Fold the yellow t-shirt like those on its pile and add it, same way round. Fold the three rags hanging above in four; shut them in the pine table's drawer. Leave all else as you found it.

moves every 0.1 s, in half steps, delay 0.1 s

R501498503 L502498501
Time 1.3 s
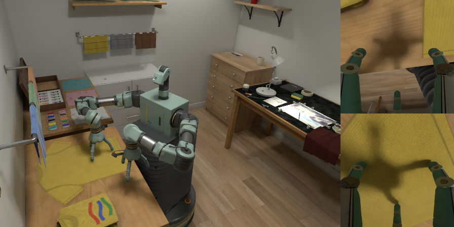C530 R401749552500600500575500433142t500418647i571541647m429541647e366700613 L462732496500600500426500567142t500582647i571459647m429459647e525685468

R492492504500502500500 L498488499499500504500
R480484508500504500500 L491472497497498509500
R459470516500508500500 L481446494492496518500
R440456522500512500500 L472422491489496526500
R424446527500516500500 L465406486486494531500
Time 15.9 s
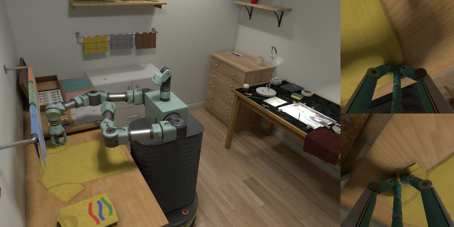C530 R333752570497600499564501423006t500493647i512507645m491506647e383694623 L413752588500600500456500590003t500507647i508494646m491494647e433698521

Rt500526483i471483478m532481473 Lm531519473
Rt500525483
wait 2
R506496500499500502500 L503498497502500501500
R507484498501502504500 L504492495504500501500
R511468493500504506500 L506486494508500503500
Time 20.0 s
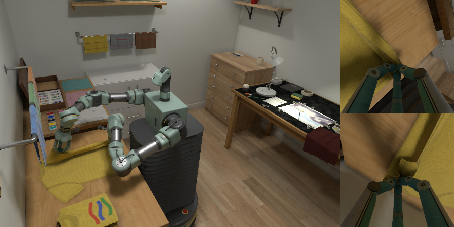C530 R354733530463593499541516410003t500493646i510506644m492507647e390683599 L421743573479587544461451578002t500507647i508495646m491494647e453719486

R525530456500510513500e526514447 L514508484515500507500
R522532459500510513500e527512450 L514510484513500506500
R523536461500508513500e526516452 L513512485513500506500
R520540465499508510500e526518454 L511512487513500506500
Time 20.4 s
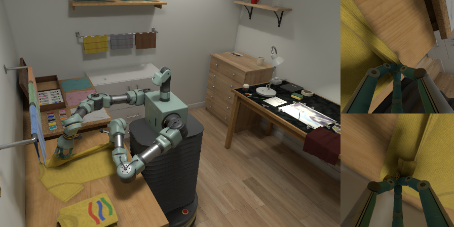C530 R357739523457590502535518408003t500493646i510506644m492507647e394685592 L423744571475583551463444574002t500507647i508495646m491494647e459725482

R516536471499508510500e523522457 L508512488511500506500
R513530479 L507508492509500505500
L506504496
L504502499
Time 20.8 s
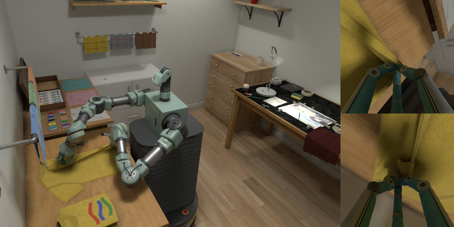C530 R359744518453588503531520407003t500493646i510506644m492507647e397687587 L424746569473579555465439571002t500507647i508495646m491494647e464730479

R502502501
R501498503499500502500
hold
hold
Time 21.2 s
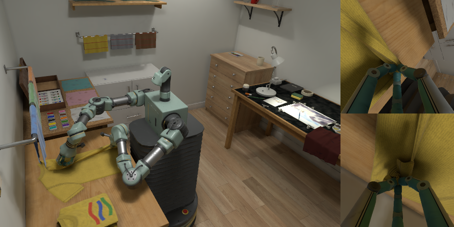C530 R360745518453588503531520407003t500493646i510506644m492507647e397688586 L424746569473579555465438571002t500507647i508495646m491494647e465730479

R498498506 L501498504
R496498511 L499498508
R492500518 L498500512
R489500526 L498500514
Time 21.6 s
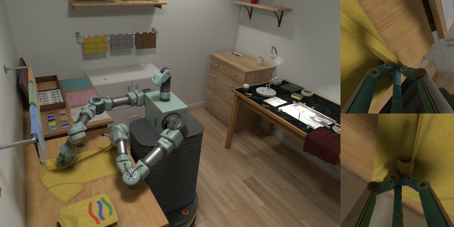C530 R359745519453588503531520407003t500493646i510506644m492507647e396688588 L424746569473579555465438571002t500507647i508495646m491494647e464730479

R488500530 L497500516
R487500532 L497500516500502500500
R489500526 L498500514
R491498520500502500500 L498498512
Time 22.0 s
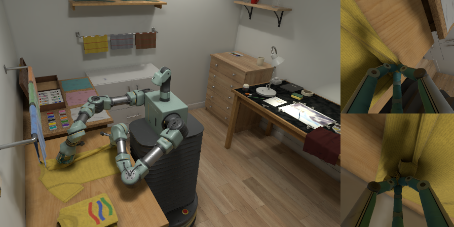C530 R357745524453588503531520407003t500493646i510506644m492507647e394687592 L423747571473579555465438571002t500507647i508495646m491494647e463730481

R496498513
L501498504
hold
R501498503500500500500
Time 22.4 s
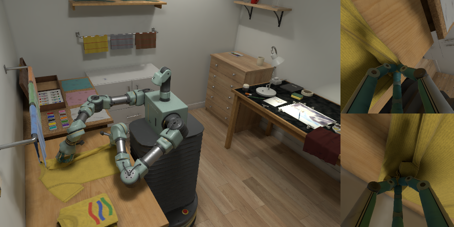C530 R356745525453588503531520407003t500493646i510506644m492507647e393687593 L423747572473579556466438571002t500507647i508495646m491494647e462730481

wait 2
R503496497 L502498501
R505494491502500501500 L504496499
R509494484503500503500 L505494497
R511492478505500504500 L508494494
R513492473505502504500 L509494492
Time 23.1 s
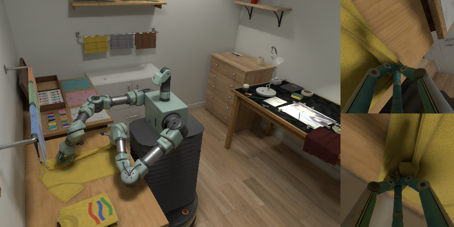C530 R357745523453588504531521407003t500493646i510506644m492507647e395687590 L423747571473579556466438571002t500507647i508495646m491494647e463730481

R513490473505502504500 L509494492500498500500
R512492477 L508494494
R510492482503500503500
hold
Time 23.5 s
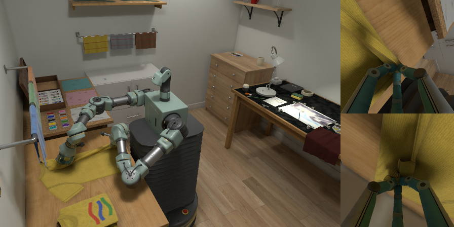C530 R359744519451587507530524408003t500493646i510506644m492507647e399687584 L424746570473579555465438571002t500507647i508495646m491494647e464730480

R504496495
hold
hold
hold
